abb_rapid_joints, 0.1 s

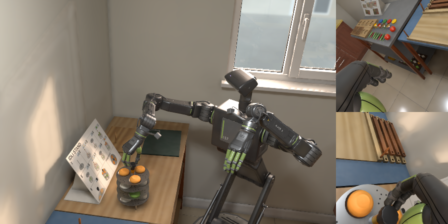R joints 107 51 -98 92 72 -72 54, 588 -285 230, 0 0 -100, 98 -18 0, 26, tips 14 26 124, 24 66 125, 6 68 125, -10 41 57, -22 41 52. L joints 114 41 -68 91 80 -103 47, 502 202 422, 0 0 -100, -100 0 0, 96, tips 15 12 123, 21 -106 124, 4 -106 125, -13 -107 122, -28 -104 102. Torso joints 395. Base. Camera 1535 669 1194, -70 -55 -45, -63 78 3
T_ROB_R: MoveAbsJ [107.3,51.3,-97.6,91.9,71.6,-72.2,54.1], vmax, fine, tool0;
T_ROB_R: g_MoveTo 26.0;
T_ROB_R: Set_thumb [14.0,26.3,123.8];
T_ROB_R: Set_index [24.1,66.5,125.1];
T_ROB_R: Set_middle [6.1,68.1,124.9];
T_ROB_R: Set_ring [-10.0,41.3,56.7];
T_ROB_R: Set_little [-21.7,41.2,51.8];
T_ROB_L: MoveAbsJ [114.2,41.2,-68.3,91.3,80.4,-103.2,47.2], vmax, fine, tool0;
T_ROB_L: g_MoveTo 96.0;
T_ROB_L: Set_thumb [15.1,12.0,123.1];
T_ROB_L: Set_index [21.1,-105.7,124.2];
T_ROB_L: Set_middle [4.0,-106.2,125.3];
T_ROB_L: Set_ring [-12.5,-106.9,121.5];
T_ROB_L: Set_little [-28.1,-104.4,102.2];
Set_torso [395.0];
Set_base [0.0,0.0,0.0];

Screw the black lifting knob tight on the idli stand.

T_ROB_R: MoveAbsJ [108.7,43.9,-100.6,89.4,66.7,-86.9,81.4], vmax, fine, tool0;
T_ROB_R: g_MoveTo 11.5;
T_ROB_R: Set_thumb [16.1,37.1,121.3];
T_ROB_R: Set_index [22.8,59.8,124.1];
T_ROB_R: Set_middle [5.9,62.1,123.0];
T_ROB_R: Set_ring [-10.4,42.6,56.0];
T_ROB_R: Set_little [-21.3,41.1,51.9];
T_ROB_L: MoveAbsJ [114.1,41.3,-68.3,91.4,80.4,-103.2,47.3], vmax, fine, tool0;
